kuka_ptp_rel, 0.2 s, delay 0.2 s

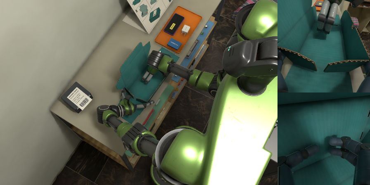R joints -1 -5 89 -18 -78 -79, 457 -192 809, 17 38 -91, 3 92 39, 19, tips 0 -18 128, 12 18 131, -12 18 131. L joints -12 25 28 58 -100 -29, 448 -78 839, 4 -91 -40, -100 -4 0, 126, tips 0 90 135, 12 -87 137, -12 -86 138. Torso joints 748. Base. Camera 83 360 2325, 23 -28 -93, -84 -54 -5

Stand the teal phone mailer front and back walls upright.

R: GRIP(41.0)
L: SET_index({index_x 0.0, index_y 1.0, index_z 0.1})
